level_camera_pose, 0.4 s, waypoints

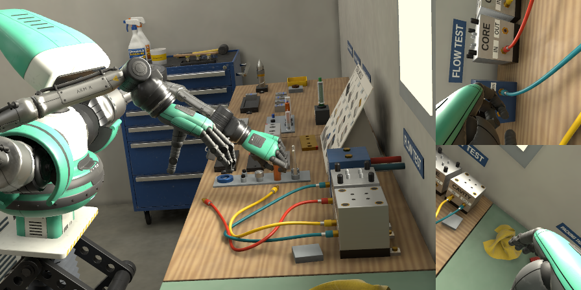R -76 394 1209, 0 100 0, 99 0 -11, 96, tips 15 -12 123, 21 106 124, 4 106 125, -13 107 122, -28 104 102. L 107 598 1727, 41 81 43, -72 0 69, 8, tips 17 -31 106, 18 -64 108, 7 -43 74, -10 -40 66, -21 -39 59. Base. Camera 1537, -3 28 96, 99 10 0
R481599552500600500599500489096t500500500i500500500m500500500r500500500l500500500 L527650682541581543428500569008t500500500i500500500m500500500r500500500l500500500 B500500500

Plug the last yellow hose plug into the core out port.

L522660692526581553410499544008r500500499l501500500
